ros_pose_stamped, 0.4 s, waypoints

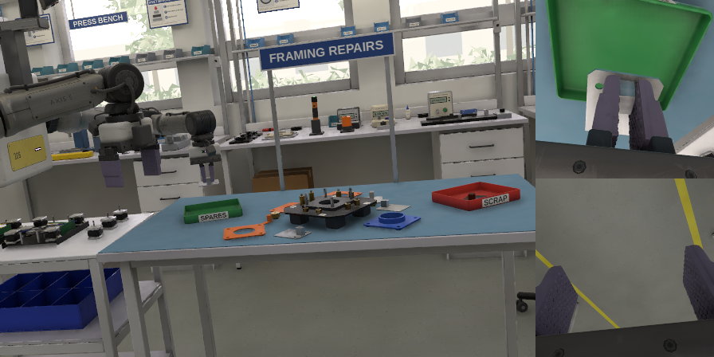R 470 -400 257, 0 0 -100, 47 88 0, 94. L 508 272 124, 0 -1 -100, -99 -15 0, 13. Base. Camera 772 -1462 412, -5 98 -18, 99 3 -12
right_pose: {position: {x: 0.4701, y: -0.4001, z: 0.2572}, orientation: {x: 0.243, y: 0.970, z: 0.002, w: 0.000}}
right_gripper: {position: 0.0940}
left_pose: {position: {x: 0.5079, y: 0.2725, z: 0.1237}, orientation: {x: 0.759, y: -0.651, z: 0.002, w: 0.003}}
left_gripper: {position: 0.0128}
base: {forward: 0.0000, left: 0.0000, turn_left: 0.000}

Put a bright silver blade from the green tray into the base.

right_pose: {position: {x: 0.4700, y: -0.4003, z: 0.2570}, orientation: {x: 0.243, y: 0.970, z: 0.002, w: 0.000}}
left_pose: {position: {x: 0.5079, y: 0.2725, z: 0.1317}, orientation: {x: 0.757, y: -0.653, z: 0.001, w: 0.002}}
left_gripper: {position: 0.0000}
base: {forward: 0.0005, left: 0.0000, turn_left: 0.000}
